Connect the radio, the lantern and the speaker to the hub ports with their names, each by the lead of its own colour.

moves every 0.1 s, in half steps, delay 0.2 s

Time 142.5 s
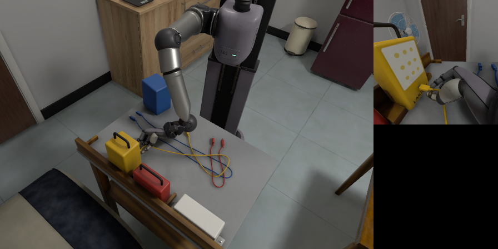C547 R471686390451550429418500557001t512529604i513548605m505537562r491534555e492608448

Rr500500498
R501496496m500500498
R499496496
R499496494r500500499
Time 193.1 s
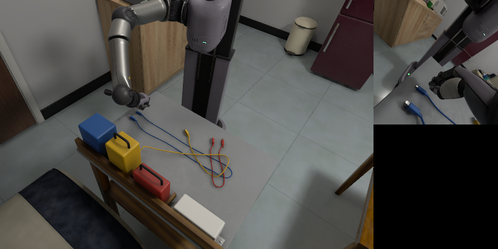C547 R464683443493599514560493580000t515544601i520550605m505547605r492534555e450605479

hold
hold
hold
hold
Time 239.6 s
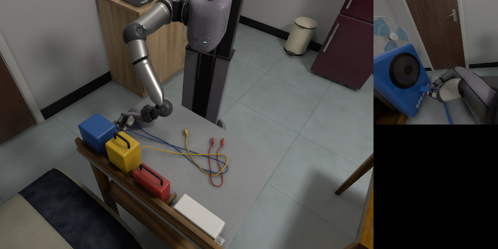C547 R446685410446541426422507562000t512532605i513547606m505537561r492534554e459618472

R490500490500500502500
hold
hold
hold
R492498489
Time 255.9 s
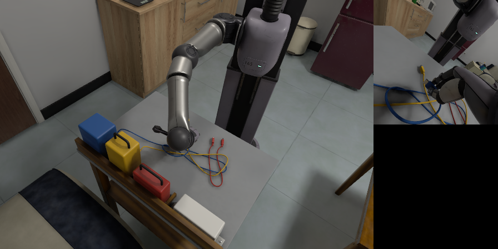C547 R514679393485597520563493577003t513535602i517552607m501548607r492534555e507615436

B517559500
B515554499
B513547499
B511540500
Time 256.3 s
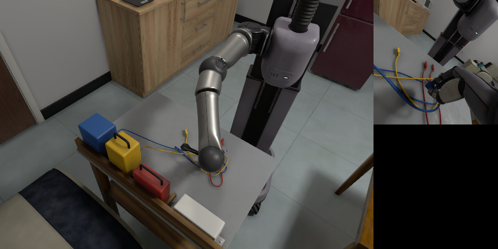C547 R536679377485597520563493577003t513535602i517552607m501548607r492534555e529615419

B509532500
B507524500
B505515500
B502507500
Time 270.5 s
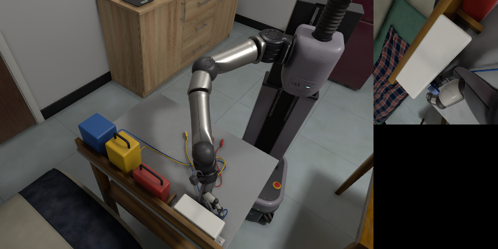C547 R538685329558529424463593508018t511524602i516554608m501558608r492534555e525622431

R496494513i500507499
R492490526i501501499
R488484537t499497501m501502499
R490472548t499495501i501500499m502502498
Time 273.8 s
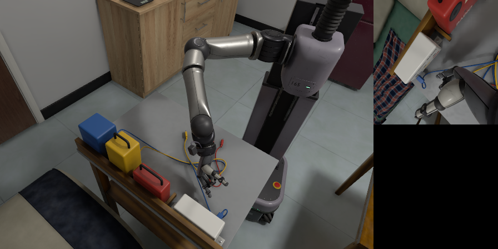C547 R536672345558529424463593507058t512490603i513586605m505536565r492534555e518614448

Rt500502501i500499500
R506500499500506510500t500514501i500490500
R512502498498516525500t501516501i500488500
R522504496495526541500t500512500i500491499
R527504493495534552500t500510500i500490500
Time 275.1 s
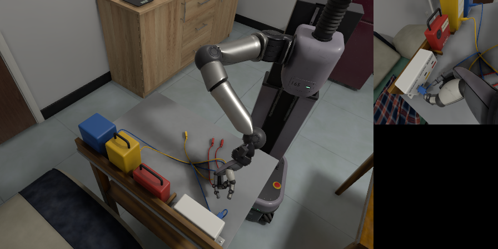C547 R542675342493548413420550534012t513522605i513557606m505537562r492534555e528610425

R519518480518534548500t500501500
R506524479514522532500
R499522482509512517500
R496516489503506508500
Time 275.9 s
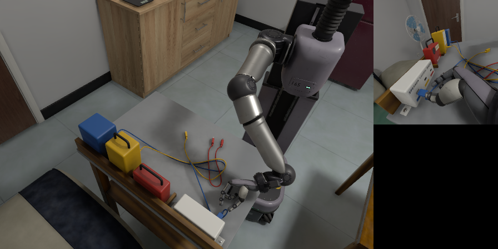C547 R544681336448547429422507562008t513525604i513554606m505537562r492534555e552619403

R497512492503500504500
R494520491505500505500
R497522492
R499522496
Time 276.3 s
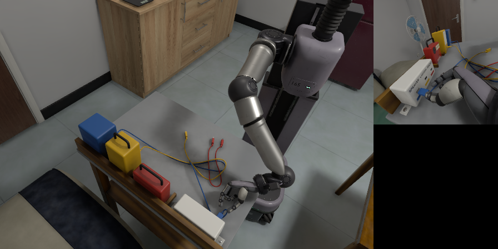C547 R544682335447547429422506562008t513525604i513554606m505537562r492534555e553620402

R502518498
R500512500
hold
hold
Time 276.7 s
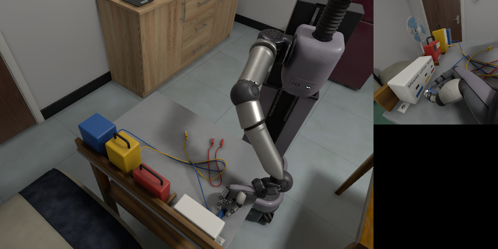C547 R543686334447547430422504562008t513525604i513554606m505537562r492534555e555623402

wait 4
R500496502
hold
hold
hold
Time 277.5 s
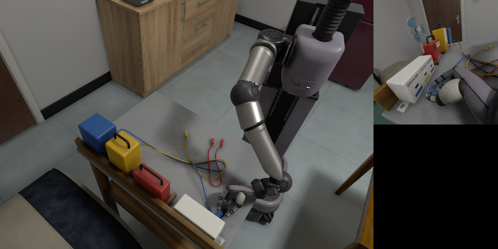C547 R543686335447547430422504562008t513525604i513554606m505537562r492534555e555624402

R502486502
R505474503
R512460510
R519456517
R524456522
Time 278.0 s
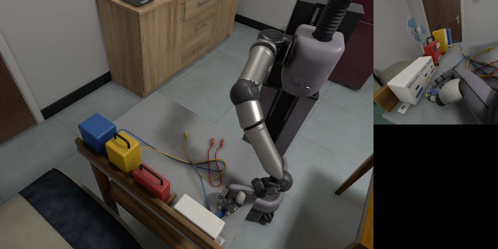C547 R543684335447547430422504562008t513525604i513554606m505537562r492534555e555622402

R525462524
R518474519
hold
hold
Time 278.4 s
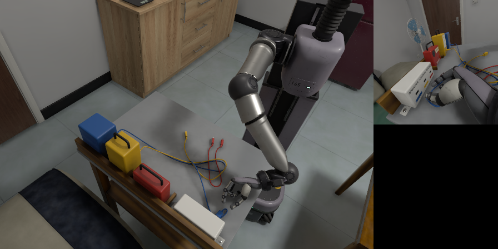C547 R546678338447547430422504562008t513525604i513554606m505537562r492534555e552617403

hold
hold
R500510498504502501500t500496500i500504500
R495522497509504503500
R491536495513508504500
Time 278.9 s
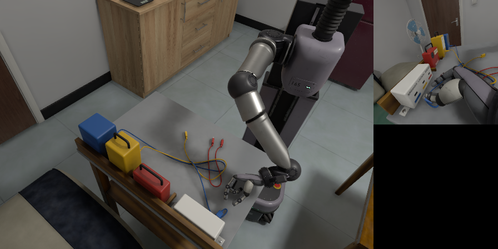C547 R547676339447547430422504562008t513525604i513554606m505537562r492534555e552616403

R487544494515510505500
R487544494515510505500
R489538494513508504500
R495522497
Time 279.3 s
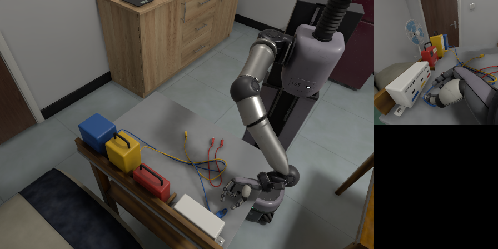C547 R546681338443550435424499565013t513521604i513558606m505537562r492534555e555620401

R498510498
hold
hold
hold
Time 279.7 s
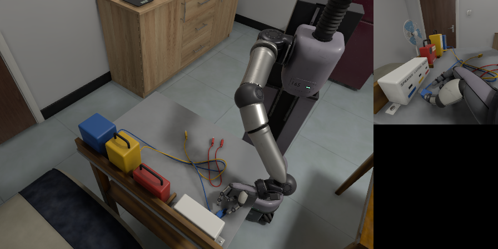C547 R544687338440553440427493568013t513521604i513558606m505537562r492534555e559624400

R497504496499498504500
R492512491495498509500
R490518488494498511500
R490518488493498509500
R492516489497498507500
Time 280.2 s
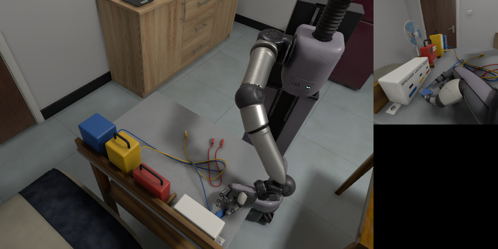C547 R543687337439551439426493567013t513521604i513558606m505537562r492534555e560626400

R495514493
R497510496
hold
hold
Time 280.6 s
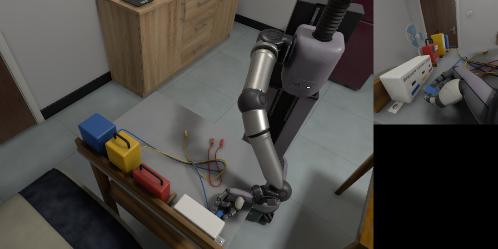C547 R541690335438547438426491567013t513521604i513558606m505537562r492534555e562630400

hold
R500500498505500495500
R498500498510500490500
R495500497516500485500
R495500497516498485500
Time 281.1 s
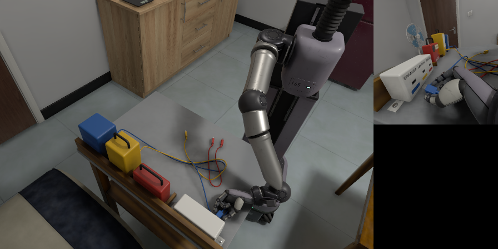C547 R541691334438548438426490567013t513521604i513558606m505537562r492534555e563630400

hold
R498500498505500495500
R500500500
Rt498500500
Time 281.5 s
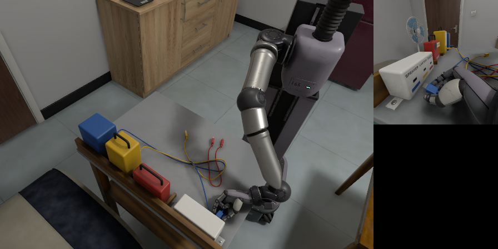C547 R541692334443558442425491565013t514521604i513558606m505537562r492534555e561628400

hold
hold
Rt498504500i500494500
hold
Rt499505500i500494500
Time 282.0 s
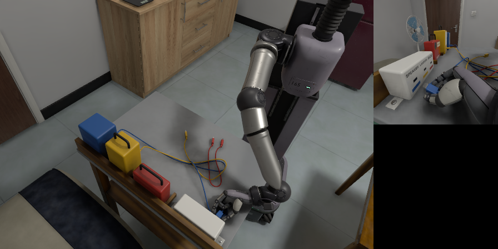C547 R540692334443558443425491566013t514521604i513558606m505537562r492534555e561628400

Rt498504500i500495500
Rt498502500i500498500
Rt499506499i501492498
Rt499512496i502486495m500500497r500500498
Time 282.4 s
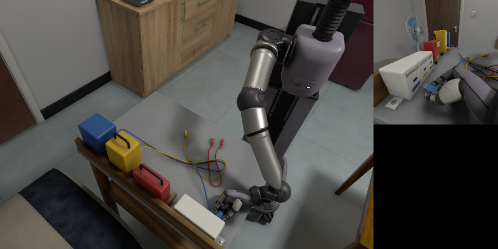C547 R541692334443558442425491566007t514524605i513552606m505537562r492534555e561628400

Rt500517495i503483494
Rt499514496i502486495r500500497
Rt499509497i501490497m500500497
Rt499508498i501492498r500500498
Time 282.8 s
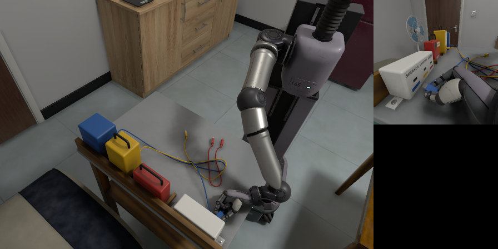C547 R541692334443559443425491566005t514525605i514550606m505537560r492534554e561628400

Rm500500497r500500498
Rr500500498
R500498500m500500498r500501498
hold
hold
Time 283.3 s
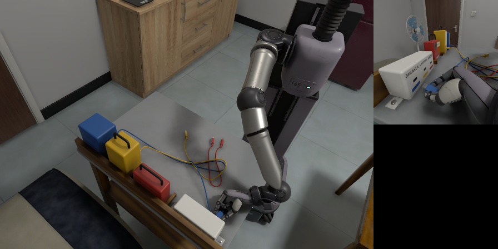C547 R540692334443559443425491566006t514525605i513550606m505537557r492534550e561628400

hold
R500492502
R500486502
R503476504
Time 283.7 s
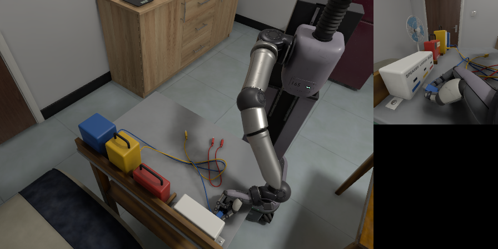C547 R540692334443559443425491566006t514525605i513550606m505537556r492535549e561628400

R507470507
R510466508
R508468511
R505478507
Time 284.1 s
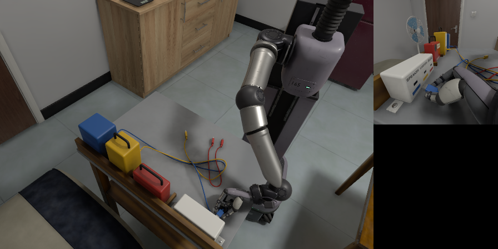C547 R541689334443559443425491566006t513525605i513550606m505537556r492535549e560626400

hold
R502494502
hold
hold
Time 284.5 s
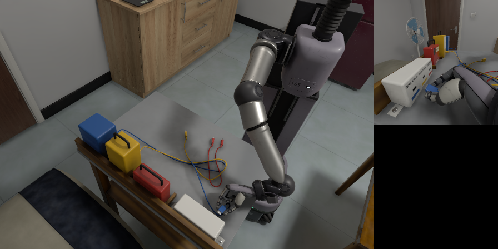C547 R541685335443559443425491566006t513525605i513550606m505537556r492535549e558623400

hold
R502498500505498491500
R502498498507498484500
R501498496510496476500
R499498496512496474500
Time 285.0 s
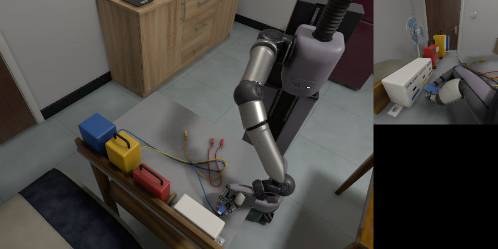C547 R542685335444561443425492565006t513525605i513550606m505537556r492535549e558622400

R499498496513496471500
R499498496513496471500
R501498496511496472500
R499498496510496476500
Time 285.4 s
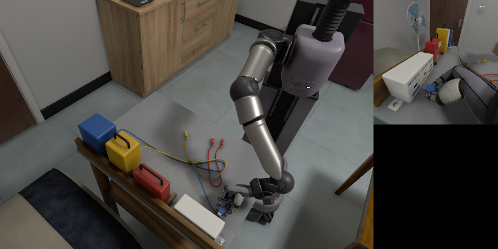C547 R542685335456572447423499563006t513525605i513550606m505537556r492535549e554620402

R502498498507498483500
hold
hold
hold
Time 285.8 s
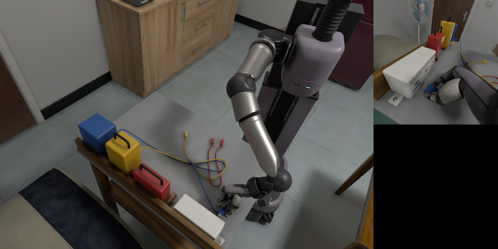C547 R542686334467580450422506562006t513525605i513550606m505537556r492535549e551618403

R497496496
R494496491
R492494487
R493496485
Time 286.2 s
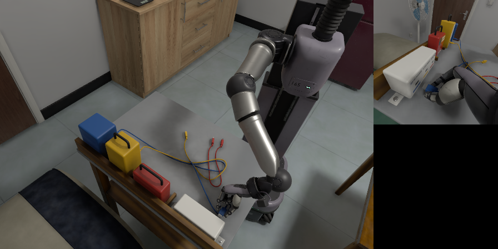C547 R542685334467581451422506562006t513525605i513550606m505537556r492535549e551618403

hold
hold
hold
hold
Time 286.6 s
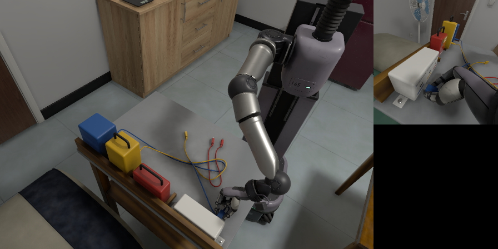C547 R540685331467581451422506562006t513525605i513550606m505537556r492535549e553619403

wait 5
R498496498502502500500
R497496496504502499500
R495496495
R497498494502502500500
R495498495
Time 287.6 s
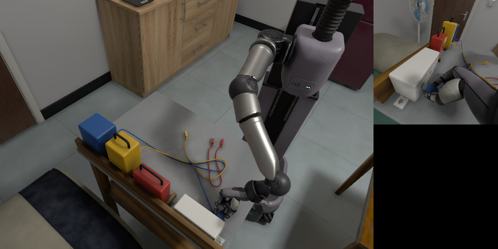C547 R540685331467581452422506563006t513525605i513550606m505537556r492535549e553619402

R497498494
hold
Rt502509498i502490497m500500499r500501499
Rt502511497i502488496
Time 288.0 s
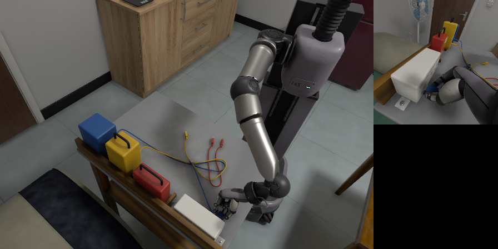C547 R539685330467582453423506563006t512525605i513550606m505537556r492535549e554620402

Rt502512497i502487496m500501498r500501499
Rt503513496i502486495r500500499
Rt503514496i503485494r500500499
Rt503515496i503484494m500500499
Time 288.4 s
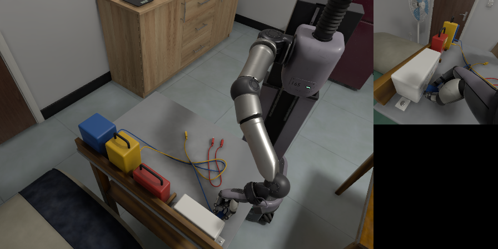C547 R539685330467582453423506563006t512526605i513550606m505538554r492536548e555620402

hold
R500498498498500498500t503518494i502482493
R498498498495500493500t503517494
R497498496t503516495i503484494
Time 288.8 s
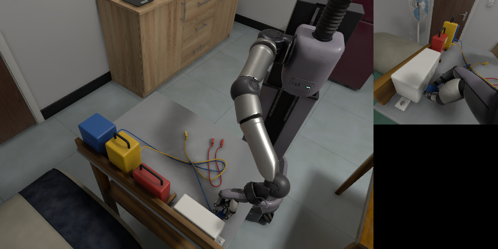C547 R539685330467582453423506563005t512526605i513550606m505538553r492536547e555620402

R497498496500500500500t503515495
R497498496506500509500t504514496i503485495
R499498496509500515500
hold
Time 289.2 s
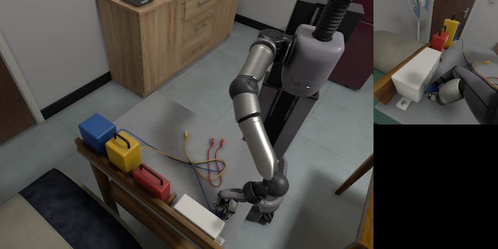C547 R539685330469582452423508563005t512526605i513550606m505538553r492536547e554619402

R497498496500500502500t504513497i502485495
R495498497495500495500t504511497i501486495
Rt504510497i501487495
Rt504509497i501489496
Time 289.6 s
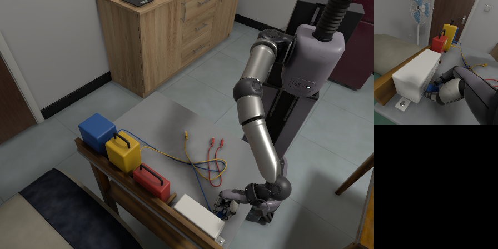C547 R539685330465582454423503563005t512526605i514551606m505538553r492536547e557620401

Rt504509498i501491497
Rt504513497i502487496
Rt505518494i503481493m500500501
Rt505520493i504479492
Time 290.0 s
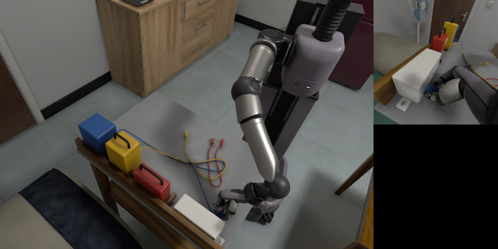C547 R539685329467582453423505563006t512526605i513550606m505538553r492536547e555620401

Rt505518494i503482493m501500500
Rt505514495i503485494m500500499
Rt505513496i502486495
R497500496t505512497i502487496
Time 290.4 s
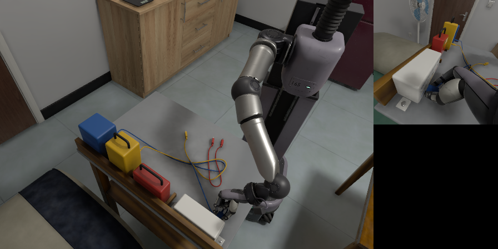C547 R539685329467582453423505563005t512526605i513550606m506538553r492536547e555620401

R497500494500502500500t505515495i503483494
R497500494500506500500t505517495i503482493
R497498492t505515495i503484494
R495498493498506502500
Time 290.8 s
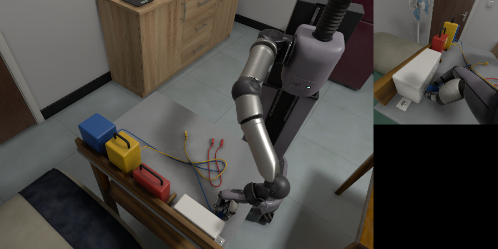C547 R539685329467582453423505564005t512526604i513550606m505538553r492536547e555620401

R495498493498504502500t505514496i502485495
Rt505513496
hold
Ri503485495
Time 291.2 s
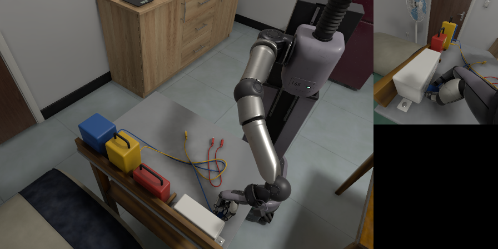C547 R539685329465582454425505566005t512527604i513551606m505538553r492536547e557621400

Rt506512497
Ri502486495
Rt506511497
Ri502487496
hold
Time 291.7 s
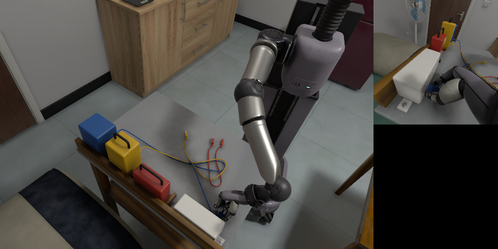C547 R539685329465582454425505566005t512526605i513551606m505538553r492536547e558621400

hold
R495498493500502500500
hold
R494498491t505510497i502488496
hold
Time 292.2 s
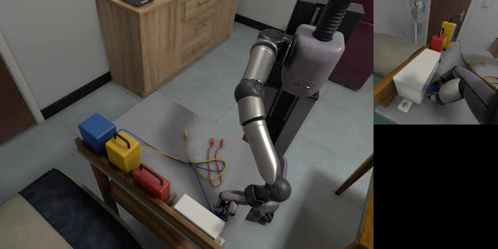C547 R538685329465582454426505567005t513526605i513551606m505538553r492536547e558621400

hold
Rt505511497i502487496
Rt506513496i503484494
Rt506514496i503483494
Ri503484494
Rt505515495
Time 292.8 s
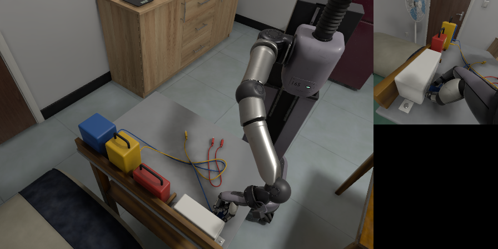C547 R538685328465582455426505567005t513526604i513551606m505538553r492536547e559622400

hold
Ri502483493
R498498498t506516495i503481493
R500498502t506517494i504480492
Rt506519493i504479491
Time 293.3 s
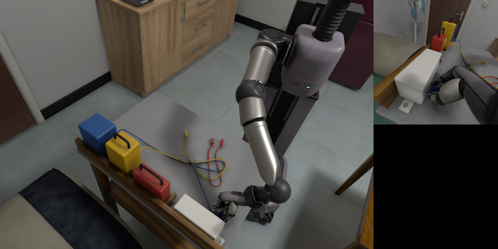C547 R538685328465582455426505567005t513527604i513551606m505538553r492536547e559622400

Ri503480492
hold
hold
Rt502510498i501490497
